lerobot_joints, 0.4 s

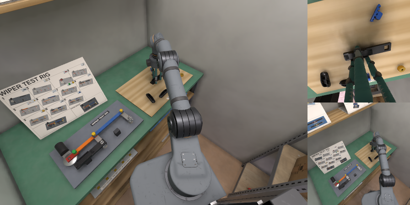R joints 19 -9 70 36 -26 88 -96, 718 -143 24, 1 0 -100, 86 -50 1, 44. Torso joints 746. Camera 10 143 733, 57 -21 -79, -35 -94 0
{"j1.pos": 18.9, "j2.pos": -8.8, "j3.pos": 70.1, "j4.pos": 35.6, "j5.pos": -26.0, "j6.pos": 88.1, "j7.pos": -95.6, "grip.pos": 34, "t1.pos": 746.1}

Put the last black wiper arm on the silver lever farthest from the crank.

{"j1.pos": 19.2, "j2.pos": -9.4, "j3.pos": 67.3, "j4.pos": 37.7, "j5.pos": -26.3, "j6.pos": 88.9, "j7.pos": -95.5, "grip.pos": 27, "t1.pos": 746.2}
